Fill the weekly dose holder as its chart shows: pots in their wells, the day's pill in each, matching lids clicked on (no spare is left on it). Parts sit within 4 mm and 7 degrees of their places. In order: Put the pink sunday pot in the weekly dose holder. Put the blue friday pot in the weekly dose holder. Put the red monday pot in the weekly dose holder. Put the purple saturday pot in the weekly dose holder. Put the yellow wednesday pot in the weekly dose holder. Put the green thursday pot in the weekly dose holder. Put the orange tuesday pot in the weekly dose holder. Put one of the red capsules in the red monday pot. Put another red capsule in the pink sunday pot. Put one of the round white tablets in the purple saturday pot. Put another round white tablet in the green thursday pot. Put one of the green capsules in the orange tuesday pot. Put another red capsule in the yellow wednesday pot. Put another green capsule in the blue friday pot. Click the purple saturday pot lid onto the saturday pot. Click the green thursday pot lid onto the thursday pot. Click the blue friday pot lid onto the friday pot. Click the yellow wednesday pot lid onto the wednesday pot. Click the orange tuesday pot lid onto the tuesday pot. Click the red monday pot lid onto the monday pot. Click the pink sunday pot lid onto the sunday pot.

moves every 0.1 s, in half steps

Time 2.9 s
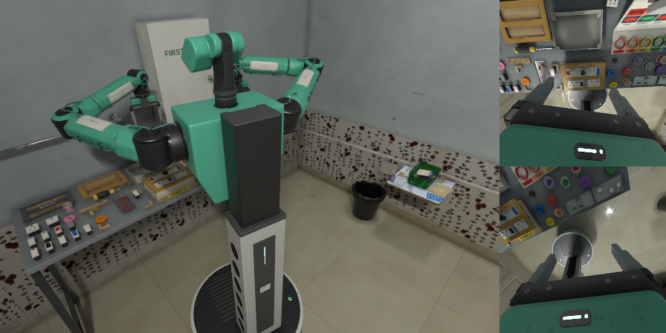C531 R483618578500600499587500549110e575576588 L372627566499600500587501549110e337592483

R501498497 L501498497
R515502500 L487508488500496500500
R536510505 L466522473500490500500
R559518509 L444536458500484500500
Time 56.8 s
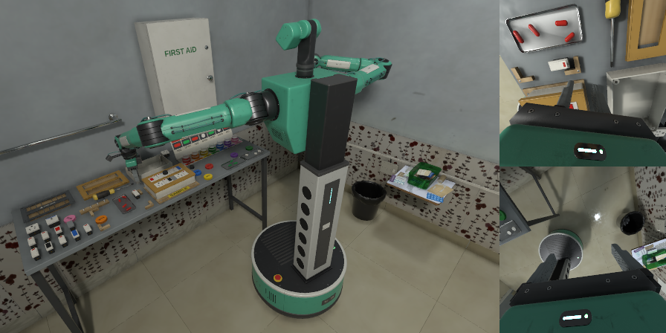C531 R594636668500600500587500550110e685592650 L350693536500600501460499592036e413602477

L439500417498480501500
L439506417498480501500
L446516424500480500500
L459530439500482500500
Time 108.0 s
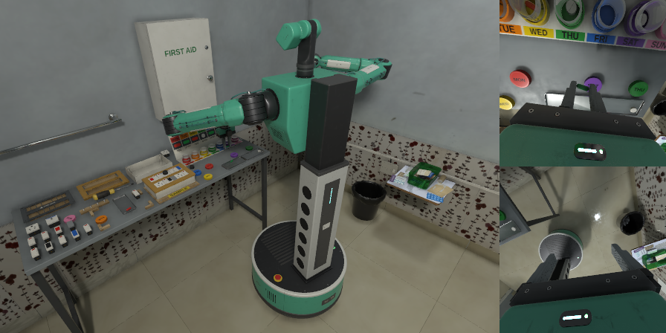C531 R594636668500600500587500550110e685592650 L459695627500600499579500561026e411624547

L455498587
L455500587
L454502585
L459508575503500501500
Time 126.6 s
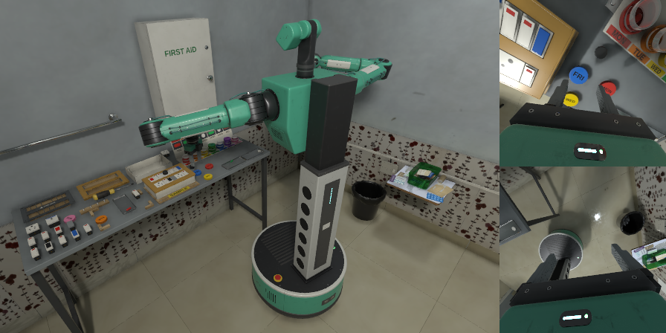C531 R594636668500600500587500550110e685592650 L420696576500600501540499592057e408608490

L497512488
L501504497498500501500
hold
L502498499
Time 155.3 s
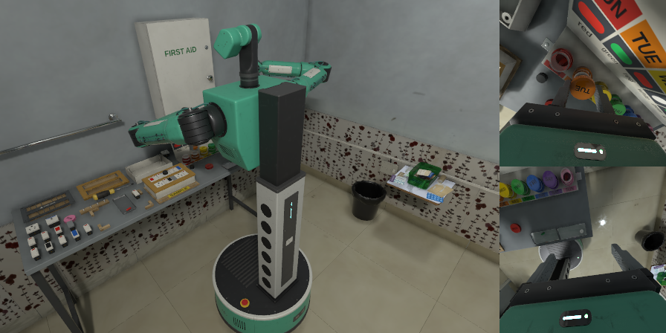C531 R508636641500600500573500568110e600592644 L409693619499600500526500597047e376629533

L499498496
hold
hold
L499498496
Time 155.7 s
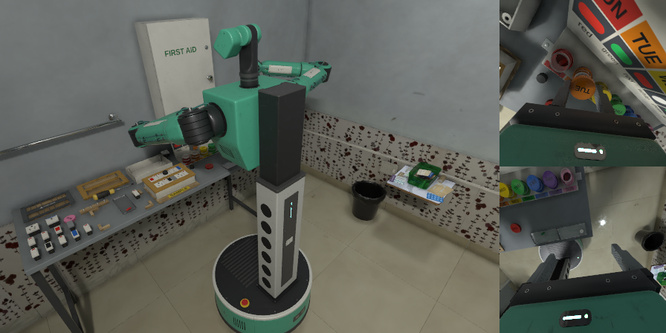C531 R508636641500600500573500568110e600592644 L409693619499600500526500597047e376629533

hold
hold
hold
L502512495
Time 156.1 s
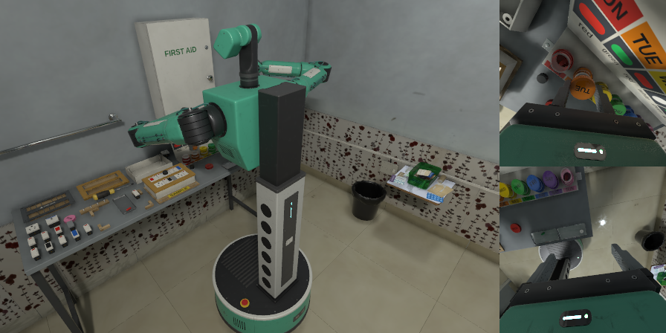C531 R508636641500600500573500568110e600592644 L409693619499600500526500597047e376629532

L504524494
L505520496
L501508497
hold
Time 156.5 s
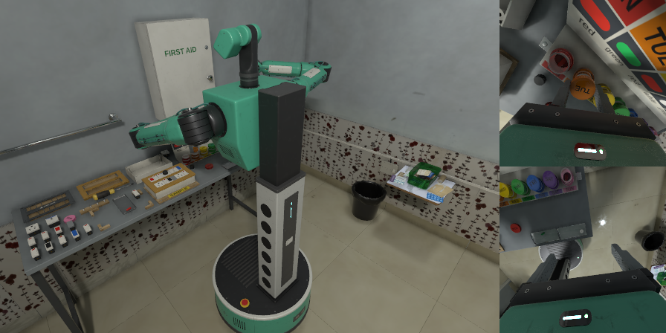C531 R508636641500600500573500568110e600592644 L410697619499600500526500597047e377631532

hold
L501498497
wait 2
L499498498
L499500498
L502502499
L504504499
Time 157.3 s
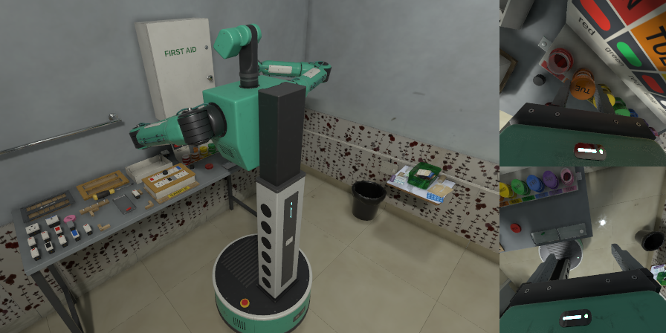C531 R508636641500600500573500568110e600592644 L410697619499600500526500597047e377631532

L502506499
L501510497
L501512497
L499516498
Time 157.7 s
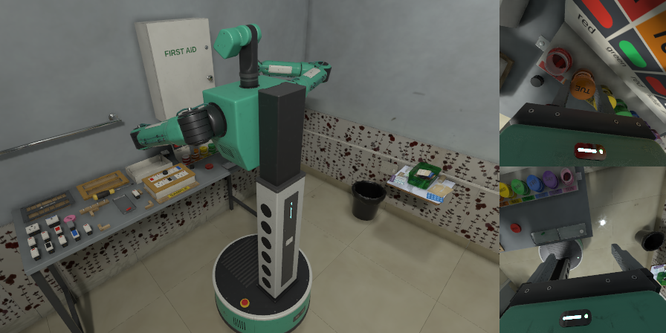C531 R508636641500600500573500568110e600592644 L410700619499600500526500597047e378632533

L499518498
L499518498
L500522496
L500526496
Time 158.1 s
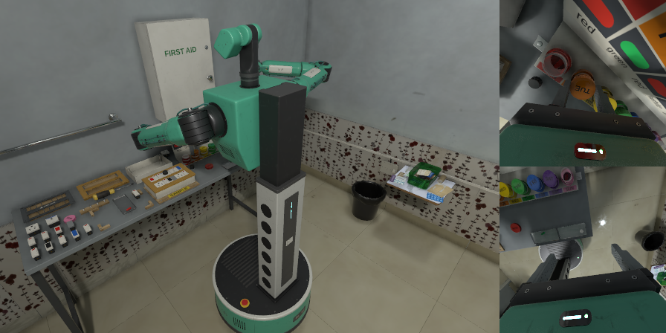C531 R508636641500600500573500568110e600591644 L410701619499600501526500597047e378633533

L500526496
L500516496
L500498496
L499488496
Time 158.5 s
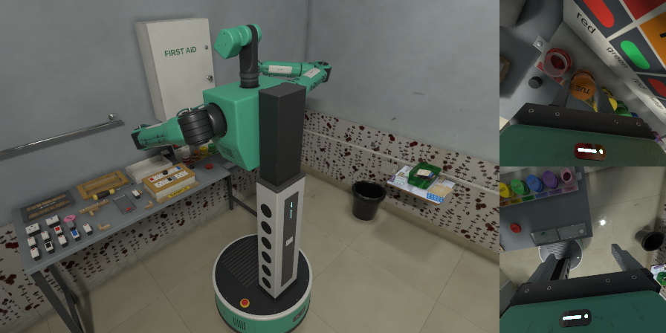C531 R507636642500600500573500568110e600592644 L410701619499600500526500597047e378633533

L499488496
L500490496
hold
hold
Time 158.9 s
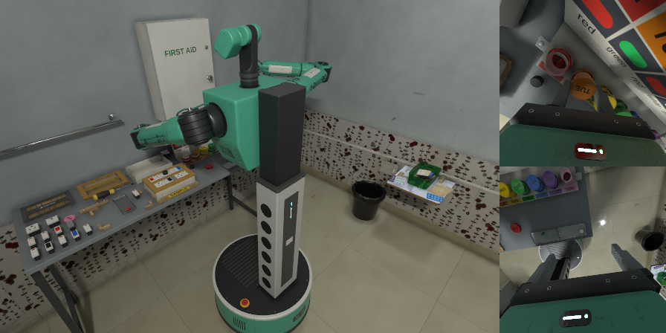C531 R508636641500600500573500568110e600592644 L410700619499600500526500597047e378632533

hold
L501504497
L500508496500500500510
L500506496500500500509
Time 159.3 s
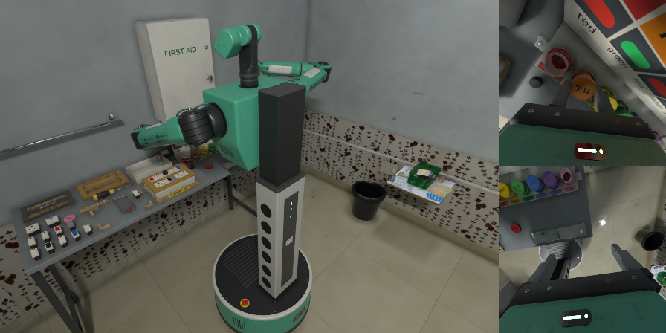C531 R508636641500600500573500568110e600592644 L410701619499600500526500597056e378633533

hold
hold
L500494496
L502472495
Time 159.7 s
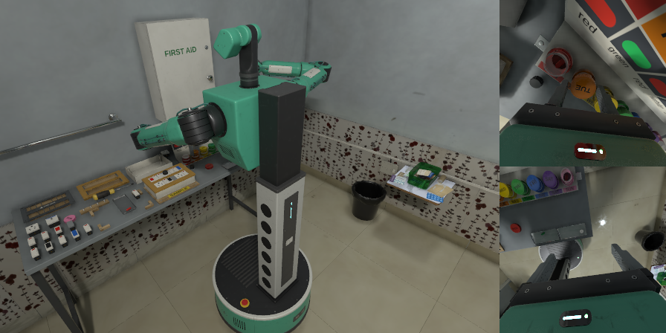C531 R508636641500600500573500568110e600592644 L410700619499600500526500597056e378633532

L506452489
L528452467
L551464443500500500503
L562480428
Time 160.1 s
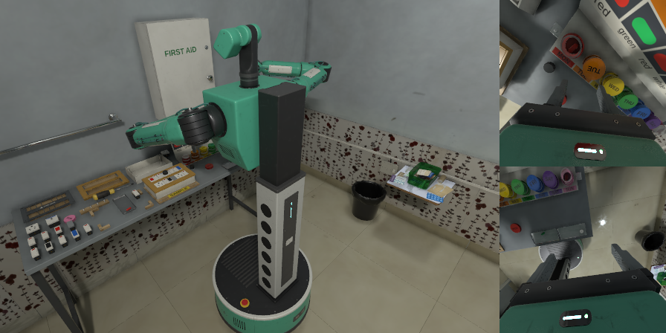C531 R508636641500600500573500568110e600592644 L418692611499600500526500597059e374630530

L565494425499500498500
L566504427
L564512429
L552524441
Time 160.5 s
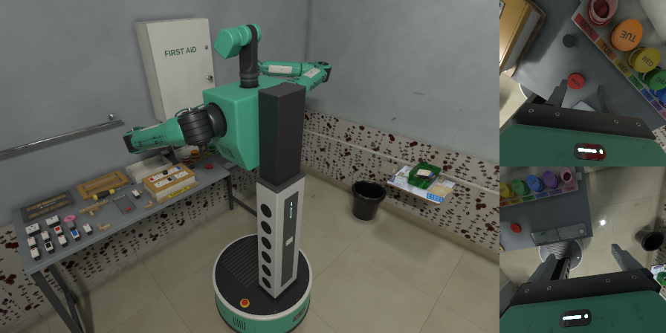C531 R508636641500600500573500568110e600592644 L432693596500600500526500597059e372633525

L539534457
L520526475
L509514490
hold
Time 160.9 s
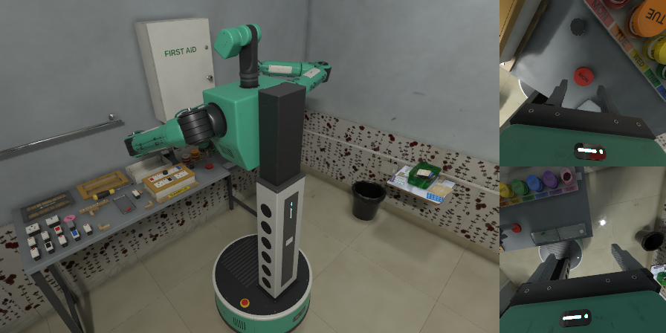C531 R508636641500600500573500568110e600592644 L436698592500600500526500597059e373637523

hold
hold
L497526499
L496556501
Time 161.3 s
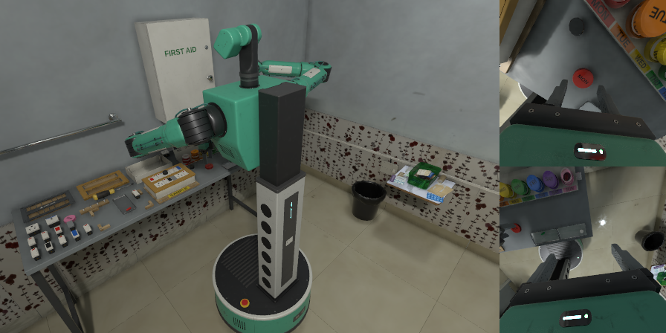C531 R508636641500600500573500568110e600592644 L435702592500600500526500597059e374638523

L498562501
L500548500
L501528497
hold
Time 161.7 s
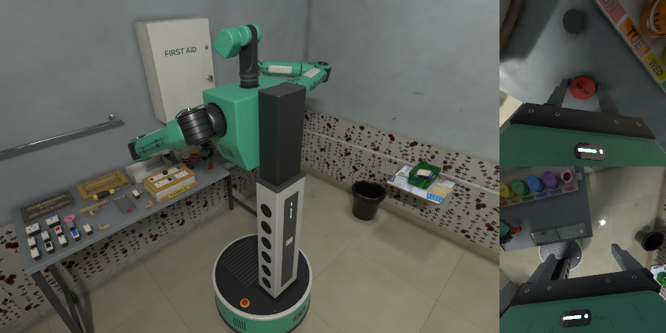C531 R508636641500600500573500568110e600592644 L435711592500600500526500597059e376642522

hold
L499500498500500500479
hold
hold
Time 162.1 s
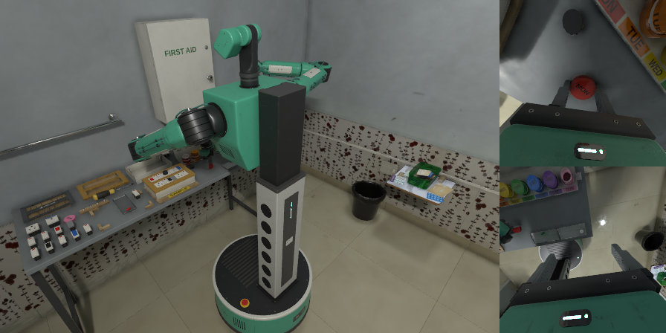C531 R508636641500600500573500568110e600592644 L435711593500600500526500597047e376642522

hold
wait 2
L497474499
L492446501
L479424506
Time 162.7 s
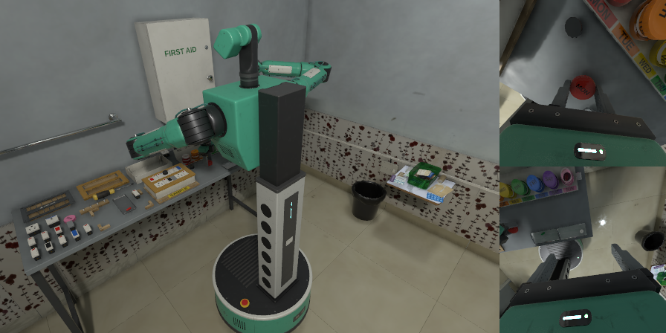C531 R508636641500600500573500568110e600592644 L434704593500600500526500597047e374640523

L466420511500498500500
L448432521500494500500
L430450530500488500500
L417472535500486500500
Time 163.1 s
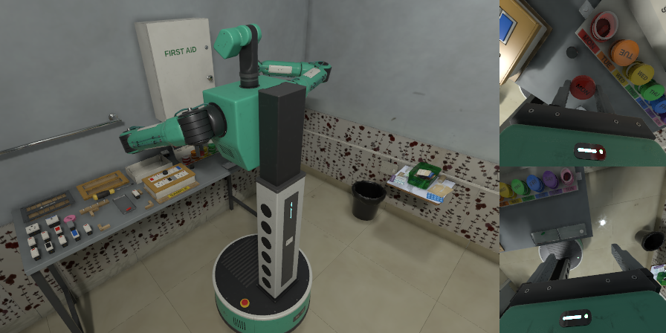C531 R508636641500600500573500568110e600592644 L421691599500600500520500598047e370631522

L413488537500488500500
L412498537503490501500
L415504536503490501500
L431512527501490502500
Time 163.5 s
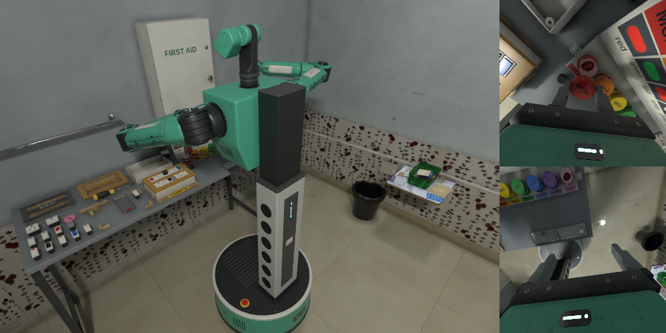C531 R508636641500600500573500568110e600592644 L403691607500600500512500599047e368628520

L452514519501492502500
L476510510501494502500
hold
L501500497500500500500
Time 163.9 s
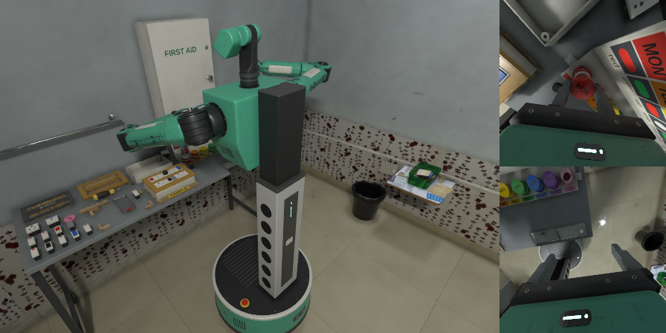C531 R508636641500600500573500568110e600592644 L398693609499600500509500600047e368628521

L500498496
L500500496
L501510497
L501522497
L501518497
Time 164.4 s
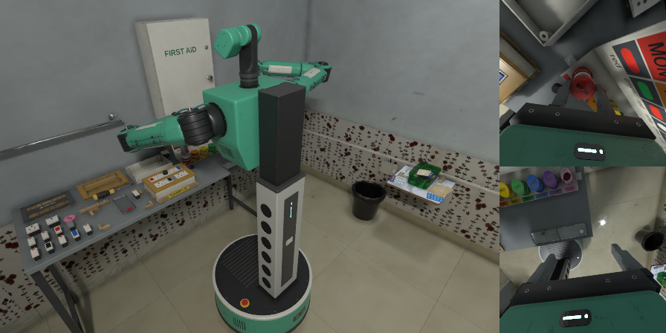C531 R508636641500600500573500568110e600592644 L398696609500600500509500600047e369629521

L499508498
hold
hold
L501498497
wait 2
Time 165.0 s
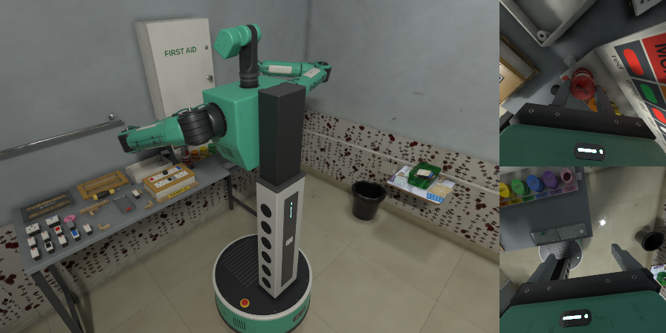C531 R508636641500600500573500568110e600592644 L398697609500600500509500600047e369630521

hold
L499504498
L499510498
L501514497
L501514497
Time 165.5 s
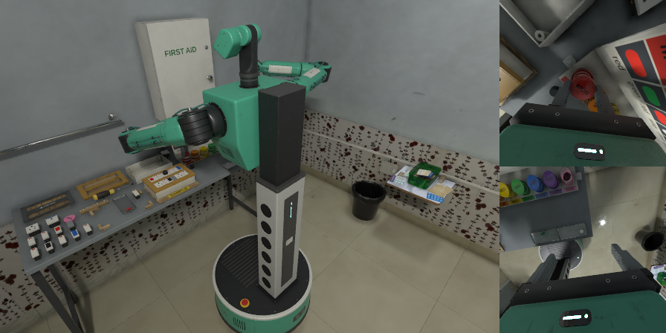C531 R508636641500600500573500568110e600592644 L398699609500600500509500600047e369631521

L500516496
L501524497
L501532497
L499536498
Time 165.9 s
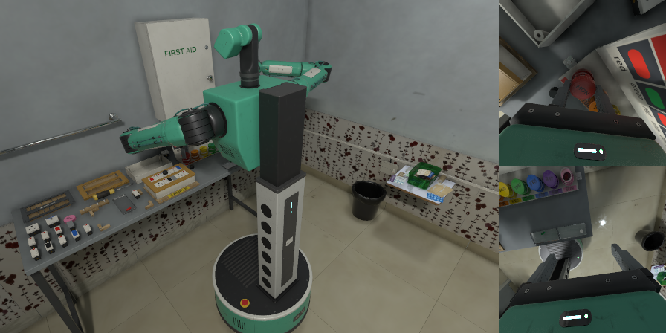C531 R508636641500600500573500568110e600592644 L399702609499600500509501600048e370632521

L499522496
L500520496
L500504496500500500500
L500490496
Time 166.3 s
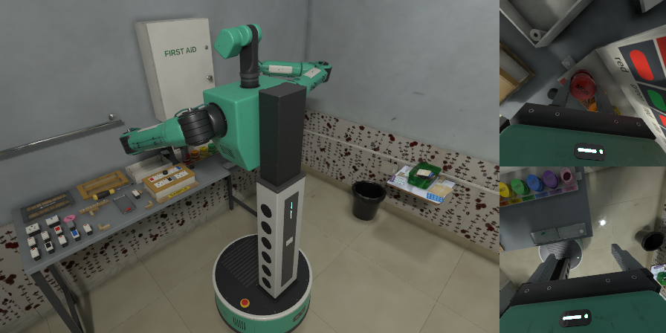C531 R508636641500600500573500568110e600592644 L398702609500600501509499600047e370632521

L500486496
L500486496
hold
hold
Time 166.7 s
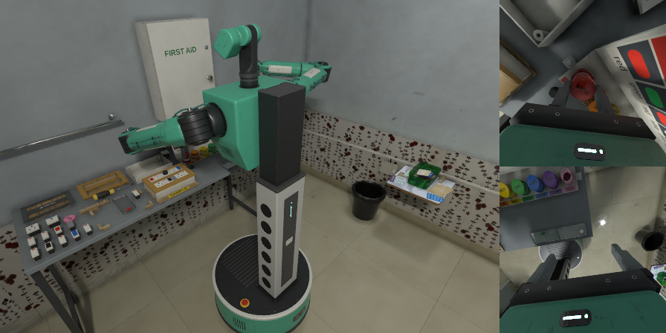C531 R508636641500600500573500568110e600592644 L398700608500600500509500600047e369631521

hold
hold
L499498498
hold
L499502498
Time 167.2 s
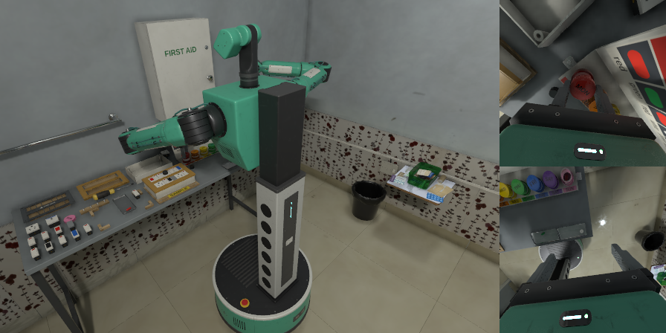C531 R508636641500600500573500568110e600592644 L398700608500600500509500600047e369631521

L499512498
L499514498498500501510
L499506498498500501509
hold
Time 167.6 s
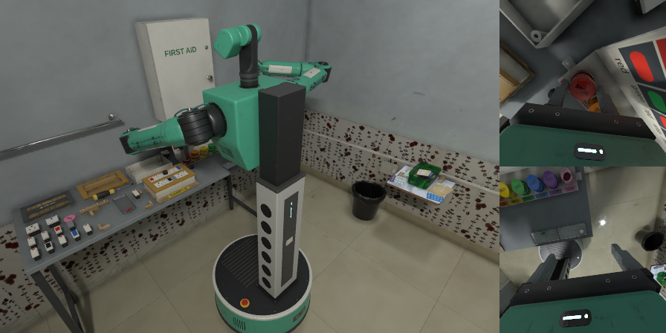C531 R508636641500600500573500568110e600592644 L398702609500600499509501600056e370632521

hold
L500484496
L497456493
L480444476502498499500e479482474
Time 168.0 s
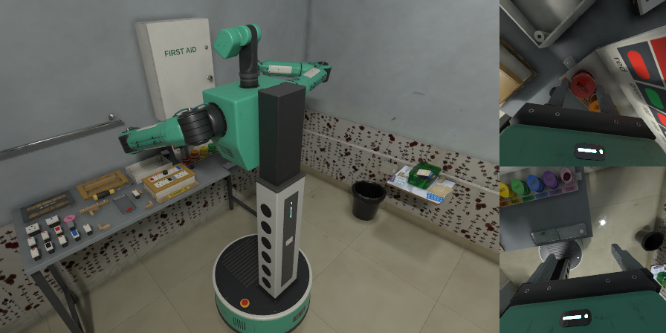C531 R508636641500600500573500568110e600592644 L398698608500600499509501600056e369630521

L455454447
L436472426500496500500
L431486420
L431496420500498500500
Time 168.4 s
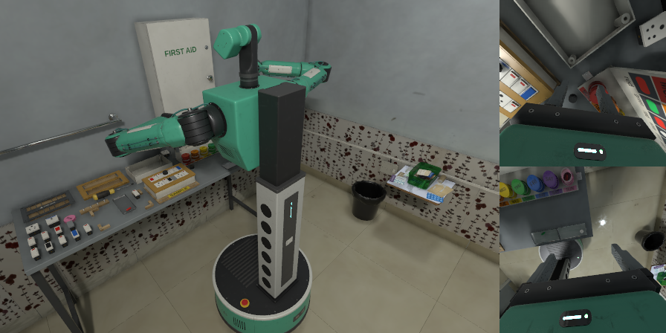C531 R507636641500600500573500568110e600592644 L386692595499600500507500600056e361627505

L431500418500498500500
L431500418500496500500
L431498420500496500500
L431498420
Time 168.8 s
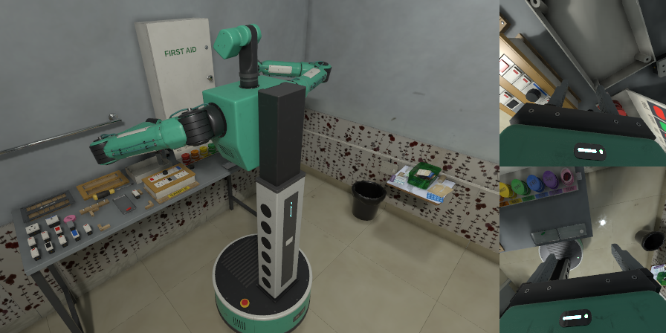C531 R508636641500600500573500568110e600592644 L371692577499600500504500600056e356624486

L431498418499496498500
L431500418
L431500420500496500500
L432500421
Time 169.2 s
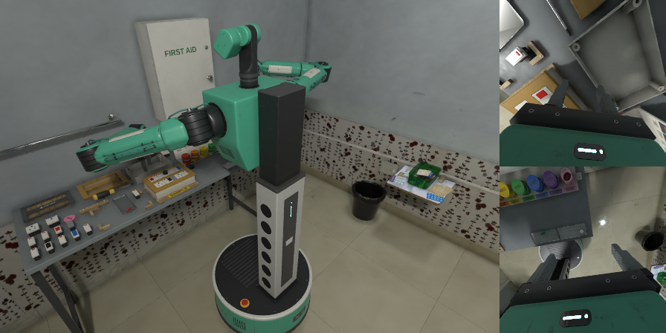C531 R507636641500600500573500568110e600592644 L356692560500600500502500600056e355621468

L431498420498496501500
L431498420
L431498420500498500500
L431500420500496500500
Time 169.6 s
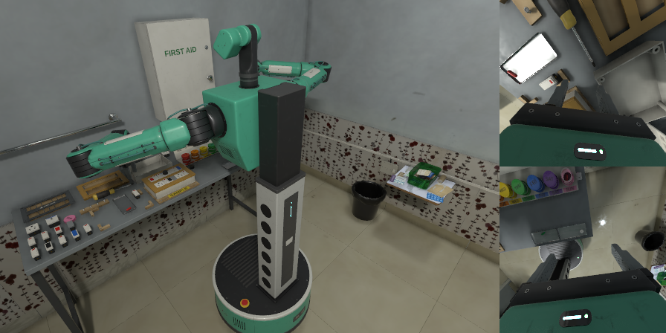C531 R507636641500600500573500568110e600592644 L341692543500600500500500600056e357617453

L431500420
L432498421501496502500
L432496421
L432498421500498500500
